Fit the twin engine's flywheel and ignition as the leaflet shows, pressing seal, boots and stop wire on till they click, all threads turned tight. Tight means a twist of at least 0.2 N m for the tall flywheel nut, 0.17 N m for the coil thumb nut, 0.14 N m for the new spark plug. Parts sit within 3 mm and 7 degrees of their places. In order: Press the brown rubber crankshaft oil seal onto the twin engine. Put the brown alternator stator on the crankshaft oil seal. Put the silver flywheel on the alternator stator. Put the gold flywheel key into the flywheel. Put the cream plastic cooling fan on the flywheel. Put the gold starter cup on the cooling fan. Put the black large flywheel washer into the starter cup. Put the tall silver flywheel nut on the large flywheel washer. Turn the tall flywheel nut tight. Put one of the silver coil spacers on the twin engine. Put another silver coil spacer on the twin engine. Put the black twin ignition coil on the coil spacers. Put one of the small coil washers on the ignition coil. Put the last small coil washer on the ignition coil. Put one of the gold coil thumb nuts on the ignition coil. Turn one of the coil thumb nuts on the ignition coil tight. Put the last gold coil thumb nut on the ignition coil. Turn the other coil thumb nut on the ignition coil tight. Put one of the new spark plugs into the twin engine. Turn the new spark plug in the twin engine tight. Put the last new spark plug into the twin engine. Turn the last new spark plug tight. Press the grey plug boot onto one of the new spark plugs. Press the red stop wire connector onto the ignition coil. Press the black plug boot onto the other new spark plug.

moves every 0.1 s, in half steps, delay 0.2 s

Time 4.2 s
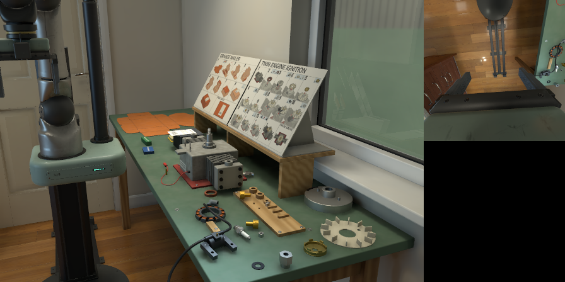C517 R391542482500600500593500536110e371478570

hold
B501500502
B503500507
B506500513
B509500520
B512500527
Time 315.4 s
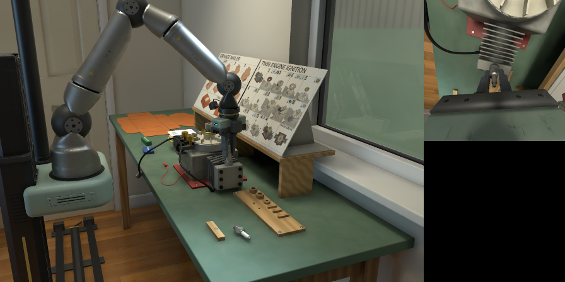C517 R514605552500600500582500557019e442491554

R498500500500604500500
R498500500500604500500
R498500500502604500500
R498500500500604500500
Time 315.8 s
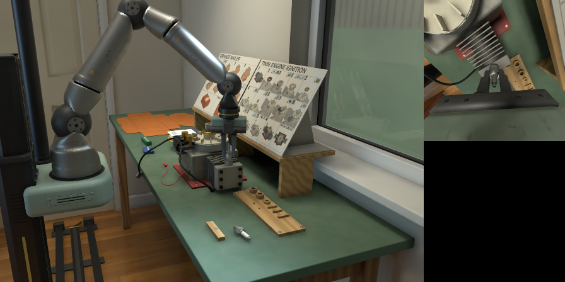C517 R514605552500600500598500481019e441492561

R500500500500606500500
R500500500500604500500e500518542
R500500500500604502500
R500500500500598500500
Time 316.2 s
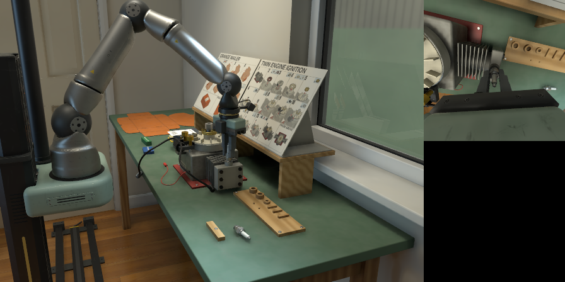C517 R514605552500600500554500416019e441495568

R500500500500560500500
R500500500500520500500
hold
hold
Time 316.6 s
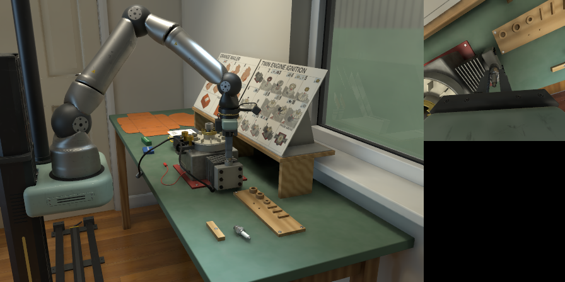C517 R514605552500600500501500400019e441498575

R500500500500452500514
R500500500500404500500
R500500500500390500500
R500500500500390500500
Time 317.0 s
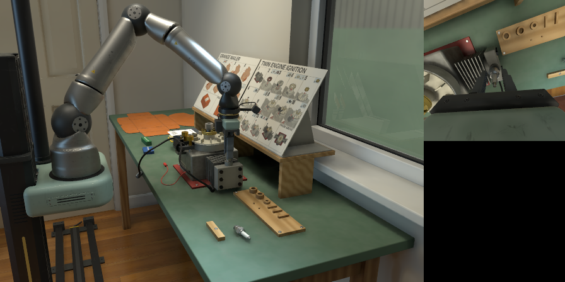C517 R514605552500600500526500403033e441498574

R500500500500388500500
R500498500500388500500
R500500500500388500500
R500500500500390500500
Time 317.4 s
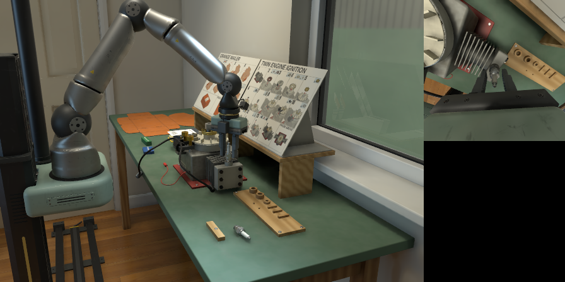C517 R514605552500600500589500455033e441494565

R500500500500390500500
R500500500500388500500
R500500498500388502500
R500500500500390502500
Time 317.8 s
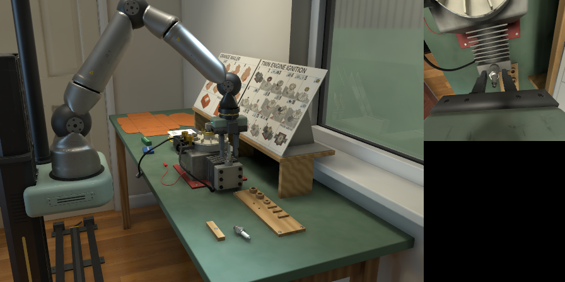C517 R514605552500600500593500538033e442492558

R500500500500390500500
R498500500500388500500
R500500500500388500500
R500500500500390500500
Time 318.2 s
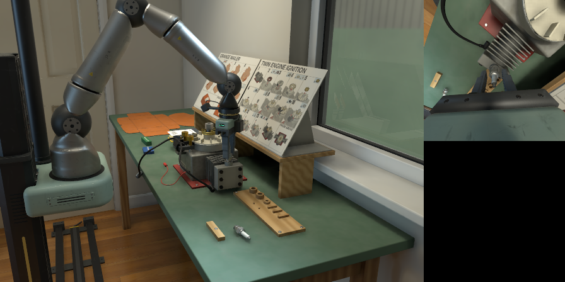C517 R514605552500600499533500595033e442491551

R500500500500390500500
R500500500500388500500
R500500500500388500500
R500500500500388500500
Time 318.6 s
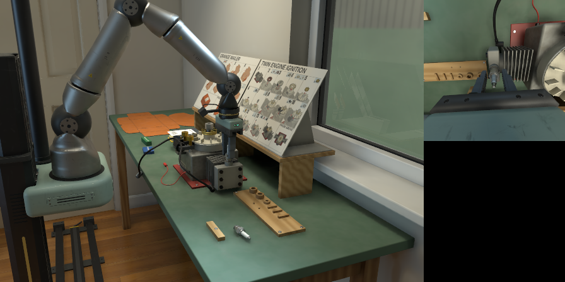C517 R514605552500600500450500587033e443490545

R500500500500388500500
R500500500500390500500
R500500500500390500500
R500500500500388500500
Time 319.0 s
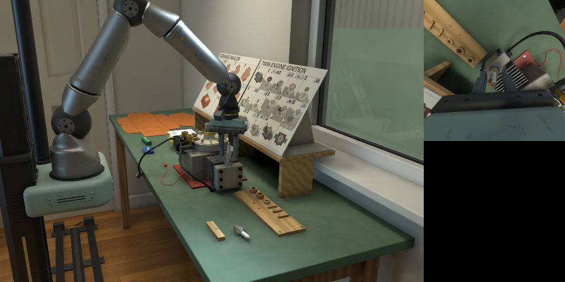C517 R514605552500600500402500519033e444490539

R500500500500388500500
R500500500500390500500
R500500500500390500500
R500500500500388500500
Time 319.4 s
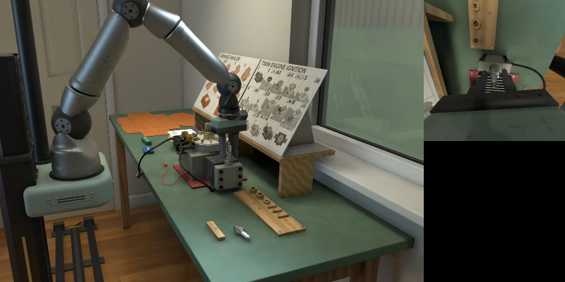C517 R514605552500600500421500439033e445491533

R500500500500388500500
R500500500500398500500
R500500500500438500500
R500500500500478500500
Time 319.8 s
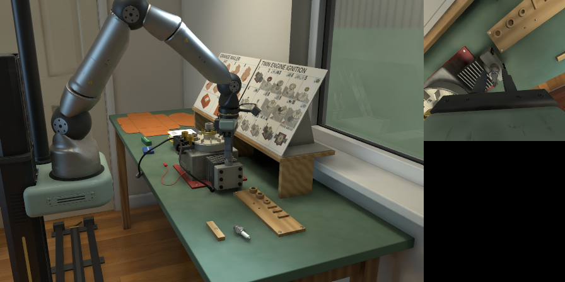C517 R514605552500600500493500400033e446492526

hold
hold
R500500500500548500467
R500500500500594500500
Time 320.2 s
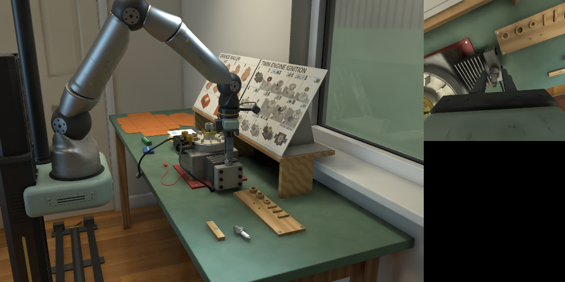C517 R514605552500600500512500401033e447493524

R500500500500608500500
R500500500500610500500
R500500500500610500500
R500500500500610500500
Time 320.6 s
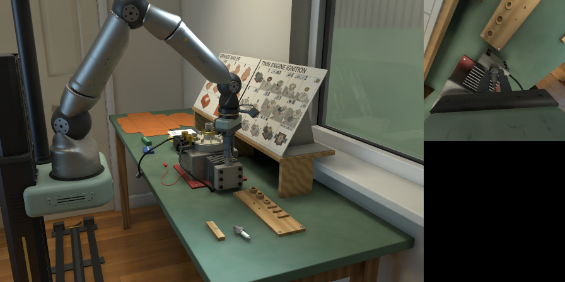C517 R514605552500600500448500414019e446492528

R500500500500610500500
R500500500500610500500
R500500500500608500500
R500500500500608500500
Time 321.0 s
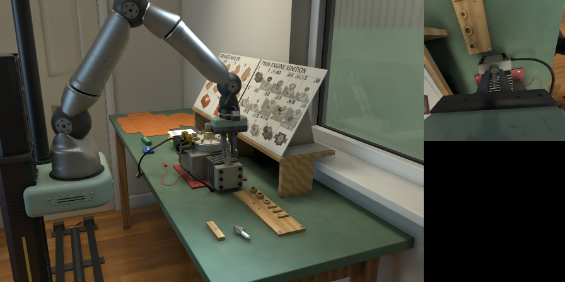C517 R514605552500600500402500482019e445491534

R500500500500610500500
R498500500500610500500
R498500500500610500500
R498500500500608500500
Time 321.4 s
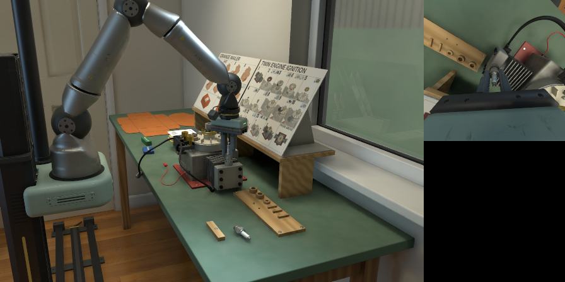C517 R514605552500600500421500561019e444490540

R498500500500610500500
R498500500500610500500
R498500500500610500500
R498500500500610500500
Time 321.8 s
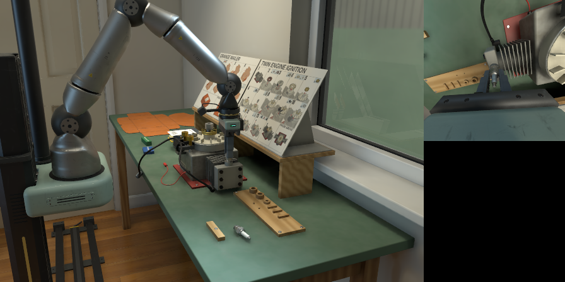C517 R514605552500600500492500600019e443490546

R498500500500608500500
R498500500500608500500e498506536
R498500500500610500500
R498500500500610500500
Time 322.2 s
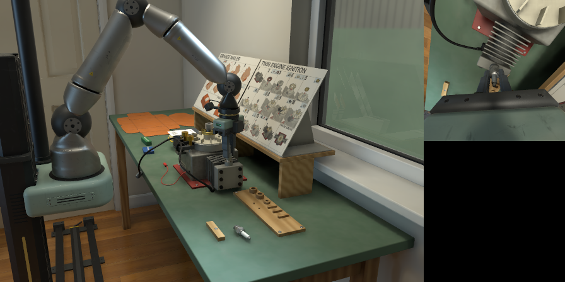C517 R514605552500600500568500573019e442491552

R498500502500610500500
R498500502500608500500
R498500502500608500500
R500500502500610500500
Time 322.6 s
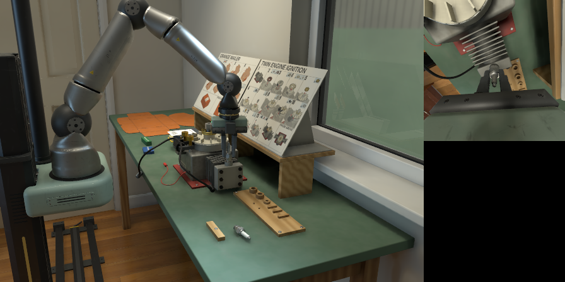C517 R514605552500600499600500498019e442492560

R500500502500610500500
R500500502500610500500
R500500502500610500500
R500500502500602500500
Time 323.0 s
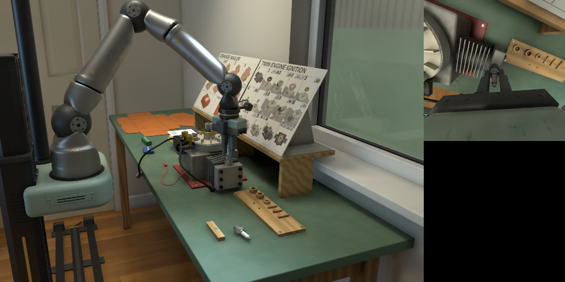C517 R514605552500600500565500424019e441495567

R500500500500562500500
R500500500500520500500
hold
hold
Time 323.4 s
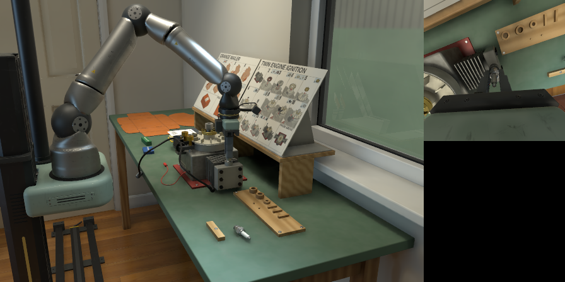C517 R514606552500600500512500401019e441498574

R500500500500454500514
R500500500500408500500
R500500500500392500500
R500500500500390500500
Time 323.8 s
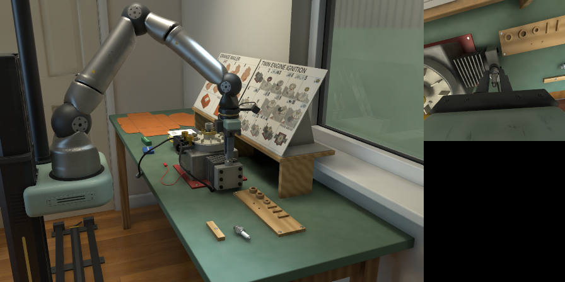C517 R514606552500600500535500406033e441497573

R498500500500390500500
R500500500502390500500
R500500500502390500500
R500500500500392500500
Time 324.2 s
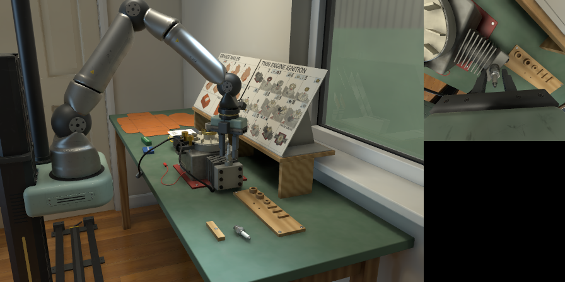C517 R514606552500600500593500463033e441494565

R500500500500390500500
R500500500500390500500
R500500500500392500500
R500500500500392500500
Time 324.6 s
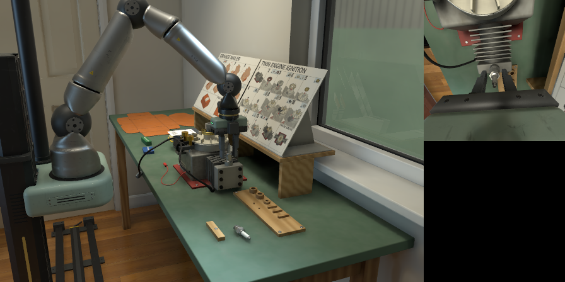C517 R514606552500600500589500545033e442492557

R502498500500390500500
R500498500500390500500
R500500500500392500500
R500502500500392500500
